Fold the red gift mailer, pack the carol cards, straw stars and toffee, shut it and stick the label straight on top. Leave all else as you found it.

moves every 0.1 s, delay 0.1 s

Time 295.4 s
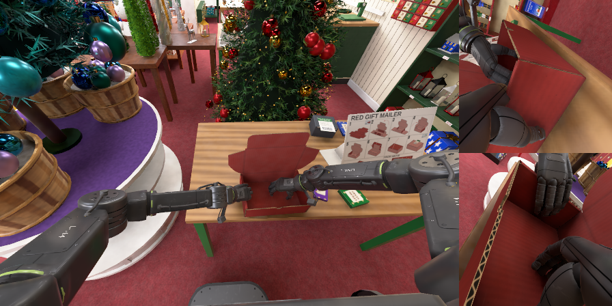C548 R553669336499600501406499533053t510505604i517570605m504571605r489573602l477574592e603569293 L512667335496588547401502487008t512462604i518442604m503440604r490439602l477438592e426599290 E497549

L498506504498500502500t501499499i500497500m500497500r500497500l500496500
L497500502497500501500t501504499i500493501m500494501r500494500l500494500
L500494502495500500500t501520499i500488501m500489501r500490500l500492500
L502486501493500499500t501526499i500490501m500491501r500493500l500495500
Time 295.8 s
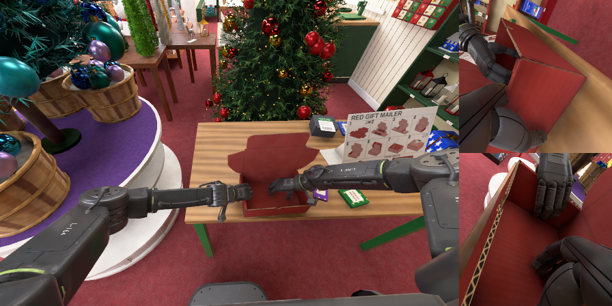C549 R553668335499600501405499533053t511506604i518571605m504571605r489573602l477574592e603568292 L511666334494590543401500487022t512469604i518434605m503433605r490432602l477431592e426597291 E497549

L504475500489500498500t500518500i500495500m500496500r500497500
L505464499486500498500t500507500i500500501m500501500r500502500l500501500e498463522
L504455499483500498500t500500501i500503500m500503500r500503500l500502500
L503452498482500498500i500504500m500504500r500504500l500502500
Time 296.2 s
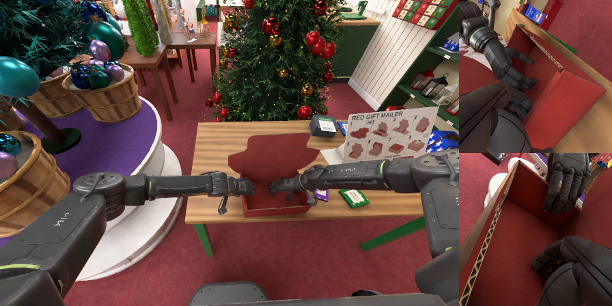C549 R553668335499600500405499533053t511505604i518570605m504570605r489573602l477574592e603568292 L513655333496595530401500487043t513486604i518430605m503430605r490430602l477430592e426586297 E497549

L501465499486500498500i500504500m500504501r500504500l500503500
L501482499i500504500m500505500r500504500l500503500
hold
L500499500m500502500
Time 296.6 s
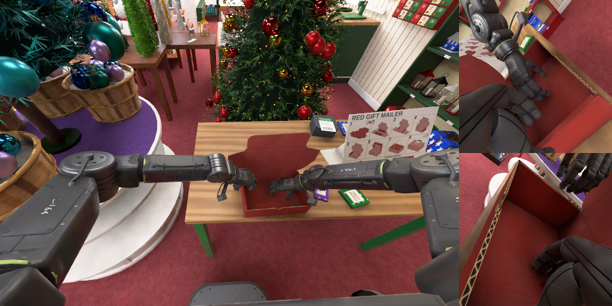C549 R553668335499600500405499533053t511505604i518570605m504570605r489573602l477574592e603568292 L513646332498598518401500487038t513485605i518435605m503435605r490435602l477433592e425579301 E497549

hold
R501507498 L497500500499500500500
R501492498500500502500 L481495501498497500500
R501472498500499504500 L463489502496494500500
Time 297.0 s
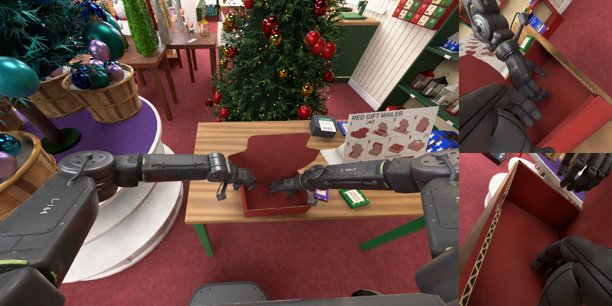C549 R553668334499600500405499532052t511506604i518571605m504571605r489573602l477574592e603567291 L511646332498599517401500486037t513485605i518436605m503436605r490435602l477433592e423578300 E497549

R500453499500499506500 L449483501496492500500
R500442497500499507500t500499500i500501500m500501500e522472482 L443480498496491500500
R501440493500500509500t500499500e527481472 L441479496496490500500
R503440490498501512500e529487465 L442479495495490501500
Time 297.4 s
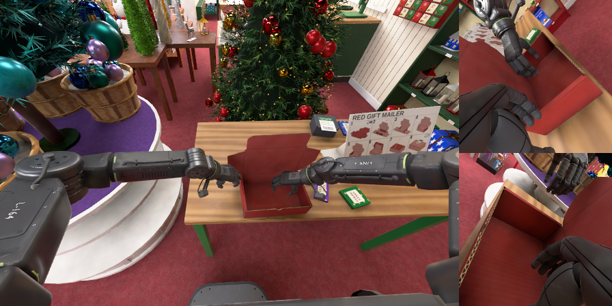C549 R553651333491600500406491532053t513507605i518572605m504572605r489573602l477574592e611558284 L493640331497599512403500476037t513485605i518436605m503436605r490435602l477433592e407573293 E497549

R506440486497501515500 L444480494495490501500
R507440482496501517500 L444480493495490501500
R507439478496501518500 L444479490496490501500e461480469
R506442477496501517500 L444478488496489501500e463480466
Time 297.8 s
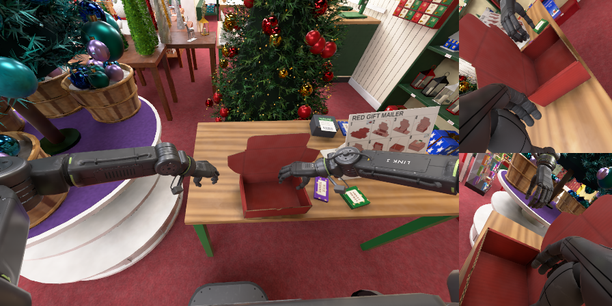C549 R555631328473596497409476534053t513506605i518572605m504572605r489573602l477574592e620554270 L474633329495600506407498464037t513485605i518436605m503436605r490435602l477433592e392566283 E497549

R504459482497500512500 L445478485496489501500e465480463
R502478490 L445478484496489501500
L446478483497490502500
R499498499500500501500 L446478482497490502500
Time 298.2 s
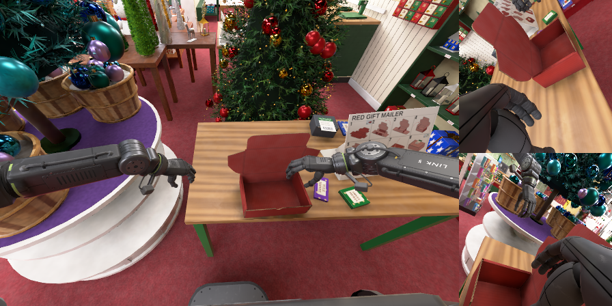C549 R556620324463593495412467535053t513506605i518572605m504572605r489573602l477574592e623554263 L455625325493600502412495453037t513485605i518436605m503436605r490435602l477433592e381560270 E497549

L447478480497490502500
L451479479497490502500
R500500499 L466485484498493502500
L482493491499496502500
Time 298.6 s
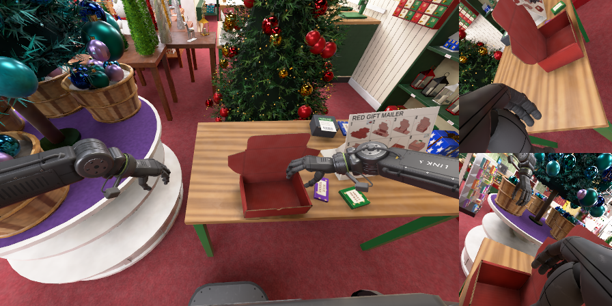C549 R555620324463593495412467535053t513506605i518572605m504572605r489573602l477574592e624554262 L440618319492600499417493444037t513485605i518436605m503436605r490435602l477433592e374557257 E497549

hold
hold
hold
hold
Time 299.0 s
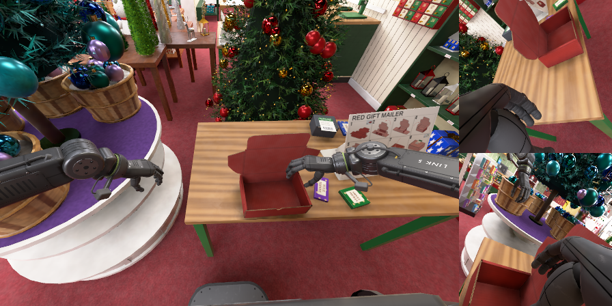C549 R555620324463593495412467535053t513506605i518572605m504572605r489573602l477574592e623554262 L437617318490600498419491442037t513485605i518436605m503436605r490435602l477433592e373556253 E497549

hold
R500499498 L499499498
R500500498 L499499497
hold
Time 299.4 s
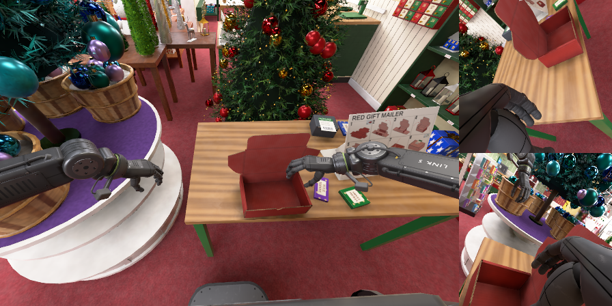C549 R556620324463593495412467535053t513506605i518572605m504572605r489573602l477574592e624554262 L437617317490600498419491442037t513485605i518436605m503436605r490435602l477433592e373556253 E497549

R500500498
hold
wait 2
E495499
E476492
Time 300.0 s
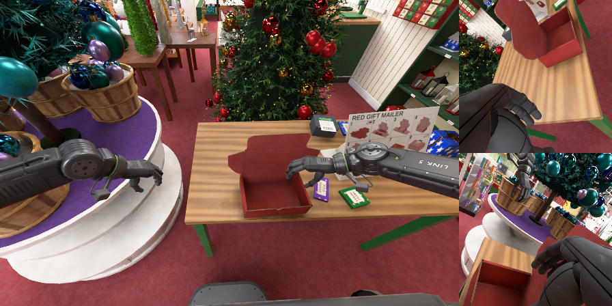C549 R556620324463593495412467535053t513506605i518572605m504572605r489573602l477574592e624554262 L437617317490600498419491442037t513485605i518436605m503436605r490435602l477433592e373556252 E497549

E446482
E412471
L500499499 E387462
E377459
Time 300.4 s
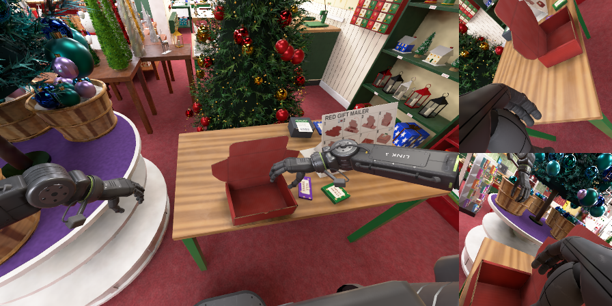C544 R531622334465593487407467513053t513506605i518572605m504572605r489573602l477574592e612555290 L418619299491600496435491425037t513485605i518436605m503436605r490435602l477433592e371557221 E484544

E386462
E412471
E447483
hold
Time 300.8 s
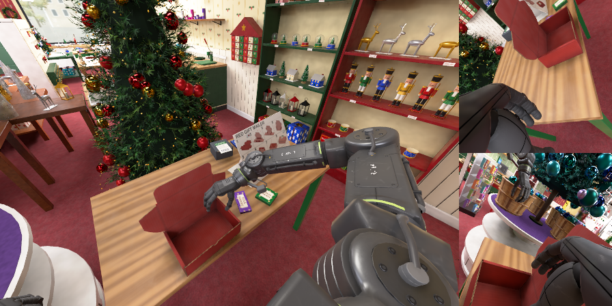C536 R485625336474593474409467474053t513506605i518572605m504572605r489573602l477574592e577559330 L396622258494600492472491405037t513485605i518436605m503436605r490435602l477433592e385561167 E459536

hold
hold
hold
hold
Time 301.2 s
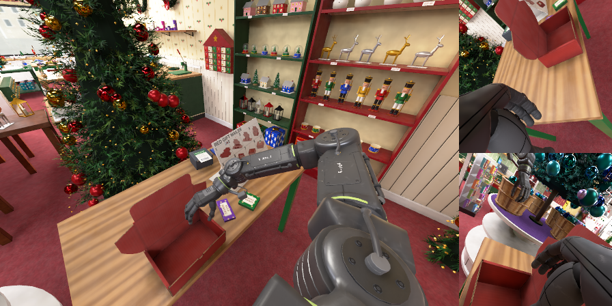C535 R475626334476593471412467466053t513506605i518572605m504572605r489573602l477574592e567559336 L393623248494600492480491402037t513485605i518436605m503436605r490435602l477433592e391561157 E454534

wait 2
B500497500
B500493500
B499488500
B499483500
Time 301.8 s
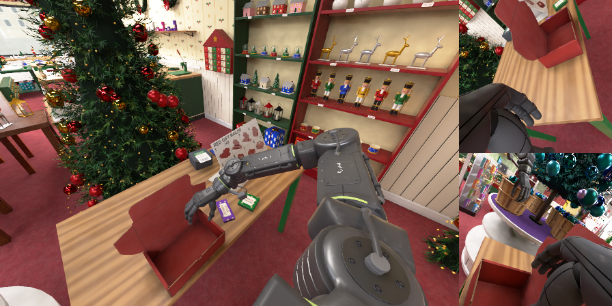C535 R476626334476593471412467466053t513506605i518572605m504572605r489573602l477574592e568559336 L394623248494600492480491402037t513485605i518436605m503436605r490435602l477433592e391561157 E454534

B498478500
B498474500
B498470500
B498466500
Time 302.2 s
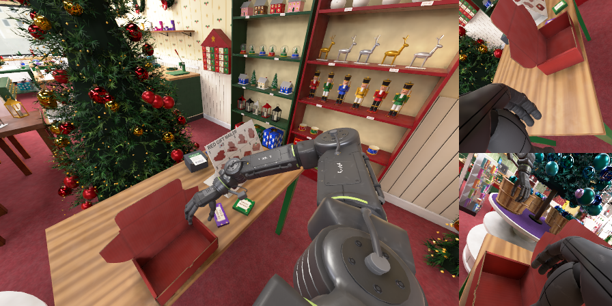C535 R475626334476593471412467466053t513506605i518572605m504572605r489573602l477574592e567559336 L393623248494600492480491402037t513485605i518436605m503436605r490435602l477433592e391561157 E454534

B497462500
B497458500
B497454500
B496451500
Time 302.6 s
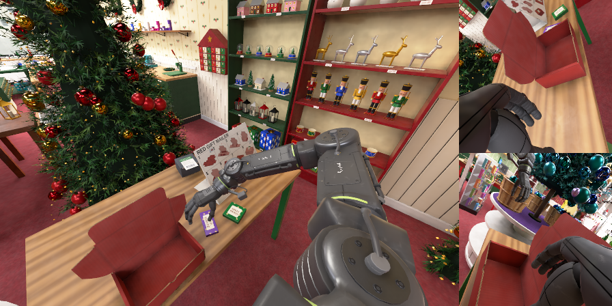C535 R476626334476593471412467466053t513506605i518572605m504572605r489573602l477574592e568559336 L394623248494600492480491402037t513485605i518436605m503436605r490435602l477433592e391561157 E454534

B496447500
B496444500
B496441500
B495439499
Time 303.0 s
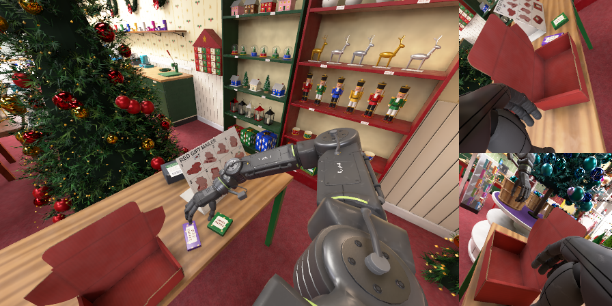C535 R476626334476593471412467466053t513506605i518572605m504572605r489573602l477574592e567559336 L393623248494600492480491402037t513485605i518436605m503436605r490435602l477433592e391561157 E454534

B495436499
B495434500
B495432500
B495431500
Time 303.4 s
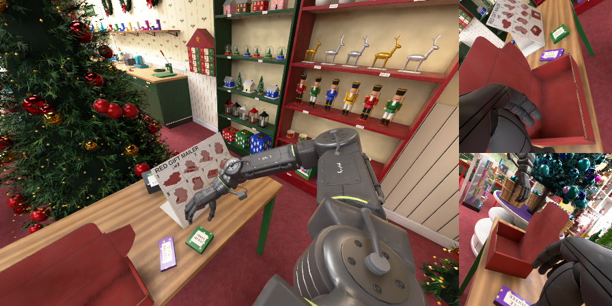C535 R475626334476593471412467466053t513506605i518572605m504572605r489573602l477574592e567559336 L393623248494600492480491402037t513485605i518436605m503436605r490435602l477433592e391561157 E454534

B495429500
B495428500
B495428500
B495428500
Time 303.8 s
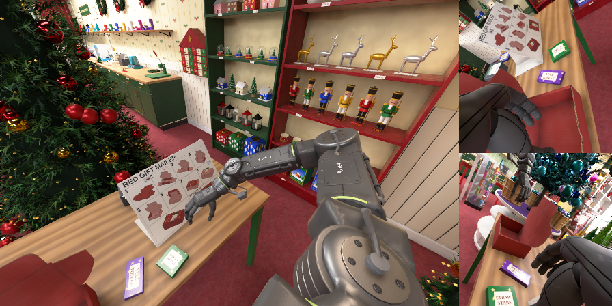C535 R475626334476593471412467466053t513506605i518572605m504572605r489573602l477574592e567559336 L393623248494600492480491402037t513485605i518436605m503436605r490435602l477433592e391561157 E454534

B495427500
B495427500
B495428500
B495429500
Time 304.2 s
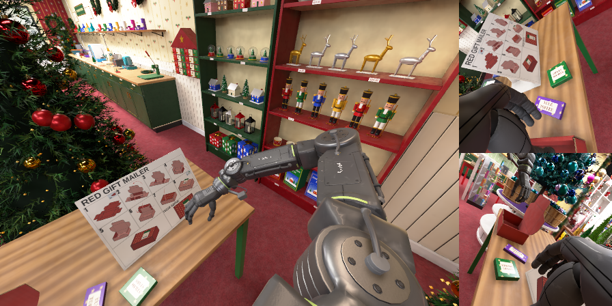C535 R475626334476593471412467466053t513506605i518572605m504572605r489573602l477574592e567559336 L393623248494600492480491402037t513485605i518436605m503436605r490435602l477433592e391561157 E454534

B495430500
B495432500
B495433500
B495435499
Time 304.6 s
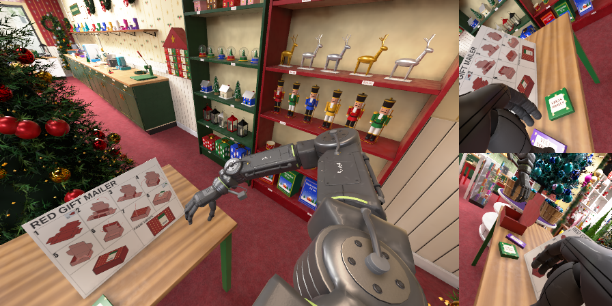C535 R475626334476593471412467466053t513506605i518572605m504572605r489573602l477574592e567559336 L393623248494599492480491402037t513485605i518436605m503436605r490435602l477433592e391561157 E454534

B495437499
B495440500
B496443500
B496446500
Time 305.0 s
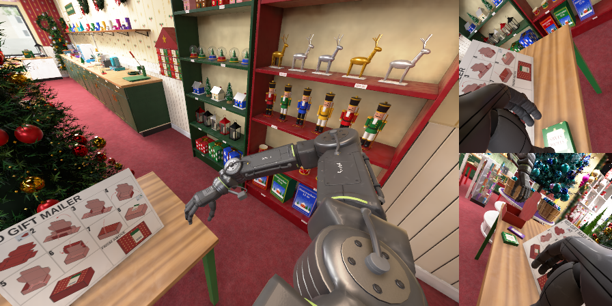C535 R475626334476593471412467466053t513506605i518572605m504572605r489573602l477574592e567559335 L393623248494599492480491402037t513485605i518436605m503436605r490435602l477433592e390561157 E454534

B496449500
B497452500
B497456500
R500499499 B497460500
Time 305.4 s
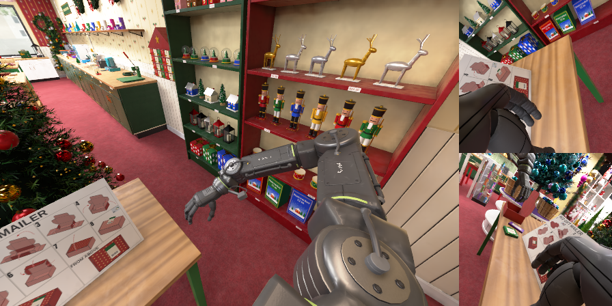C535 R475626334476593471412467466053t513506605i518572605m504572605r489573602l477574592e567559335 L393623248494599492480491402037t513485605i518436605m503436605r490435602l477433592e390561157 E454534

B497464500
B498468500
B498472500
B498477500
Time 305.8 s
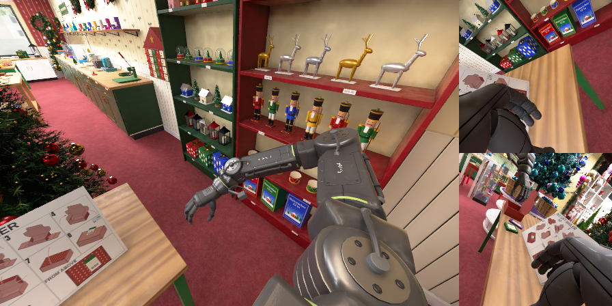C535 R475626334476593471412467466053t513506605i518572605m504572605r489573602l477574592e567559335 L393623248494599492480491402037t513485605i518436605m503436605r490435602l477433592e390561157 E454534

B499481500
B499486500
B499491500
B500495500
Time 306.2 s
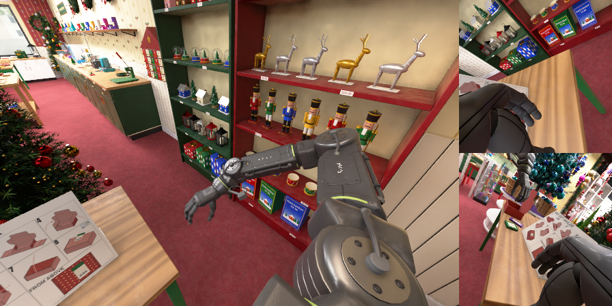C535 R475626334476593471412467466053t513506605i518572605m504572605r489573602l477574592e566559335 L393623248494599492480491402037t513485605i518436605m503436605r490435602l477433592e390561156 E454534

hold
hold
hold
hold
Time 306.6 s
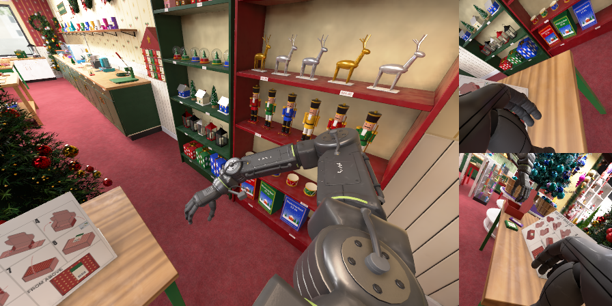C535 R475626334476593471412467466053t513506605i518572605m504572605r489573602l477574592e567559336 L393623248494600492480491402037t513485605i518436605m503436605r490435602l477433592e391561157 E454534

hold
hold
B500497503
B500492508
B500487514
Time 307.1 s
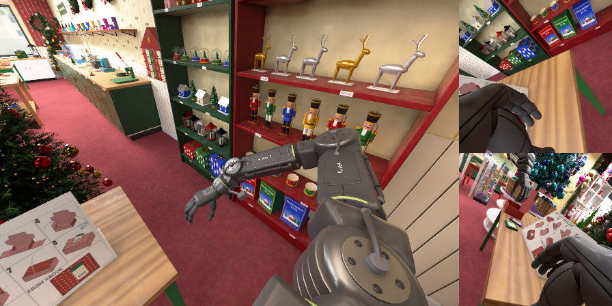C535 R476626335476593471412467466053t513506605i518572605m504572605r489573602l477574592e568559337 L394623248494600492480491402037t513485605i518436605m503436605r490435602l477433592e392561157 E454534

B500482519
B501477524
B501472529
B501467534
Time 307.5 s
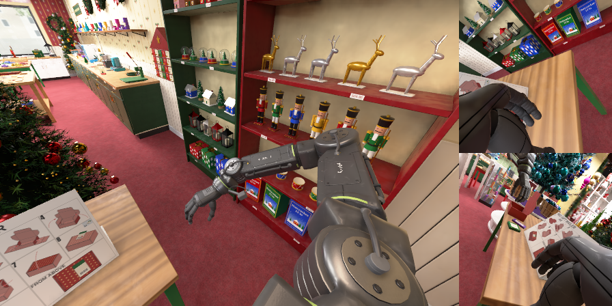C535 R476626335476593471412467466053t513506605i518572605m504572605r489573602l477574592e567559336 L393623248494600492480491402037t513485605i518436605m503436605r490435602l477433592e391561157 E454534

B501462539
B502458544
B502454549
B502450553
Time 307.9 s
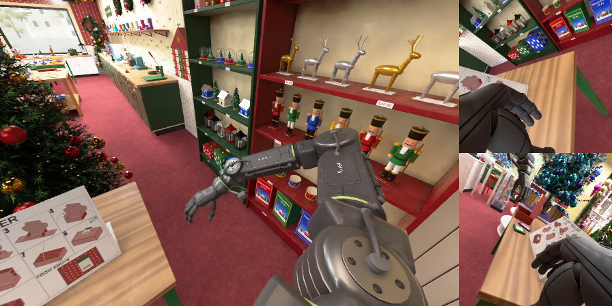C535 R475626335476593471412467466053t513506605i518572605m504572605r489573602l477574592e567559339 L393623248494600492480491402037t513485605i518436605m503436605r490435602l477433592e394561157 E454534

B503447556
B503443560
B503440563
B504437566
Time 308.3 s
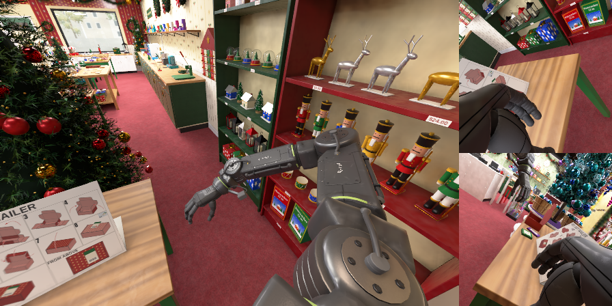C535 R475626335476593471412467466053t513506605i518572605m504572605r489573602l477574592e567559336 L393623249494600492480491402037t513485605i518436605m503436605r490435602l477433592e391561157 E454534

B504435568
B504433571
B505431573
B505430574
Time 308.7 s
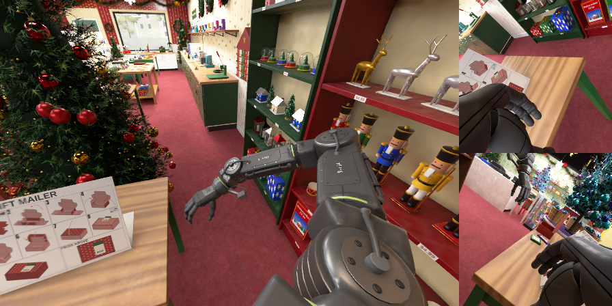C535 R475626335476593471412467466053t513506605i518572605m504572605r489573602l477574592e567559336 L393623248494600492480491402037t513485605i518436605m503436605r490435602l477433592e391561157 E454534

B505429575
B505428575
B505428576
B505428576
